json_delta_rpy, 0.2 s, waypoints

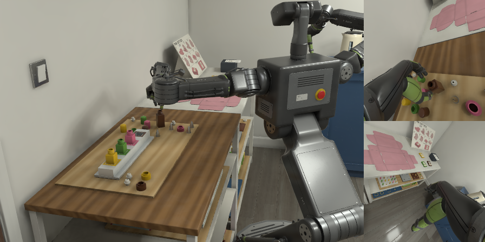R 384 -306 313, 0 0 -100, 100 0 0, 96, tips 15 -12 123, 21 106 124, 4 106 125, -13 107 122, -28 104 102. L 436 458 121, 0 0 -100, -100 -3 0, 45, tips 15 -16 124, 24 -77 125, 7 -76 125, -10 -40 66, -22 -39 60. Base. Camera -1220 925 707, 88 -31 -36, -34 -94 -3

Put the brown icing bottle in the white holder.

{"right": {"position": {"x": -0.3, "y": 0.0, "z": 0.1}}, "left": {"position": {"x": 3.3, "y": -3.6, "z": -2.9}, "rotation": {"roll": 0.0, "pitch": -0.2, "yaw": -0.4}, "thumb": {"thumb_x": 0.0, "thumb_y": -0.1, "thumb_z": 0.0}, "index": {"index_x": 0.0, "index_y": -0.1, "index_z": 0.0}, "middle": {"middle_x": 0.0, "middle_y": -0.1, "middle_z": 0.0}, "ring": {"ring_x": 0.0, "ring_y": 0.1, "ring_z": 0.0}, "little": {"little_x": 0.2, "little_y": 0.0, "little_z": 0.1}}, "base": {"forward": 0.2, "left": 0.1, "turn_left": 0.0}}
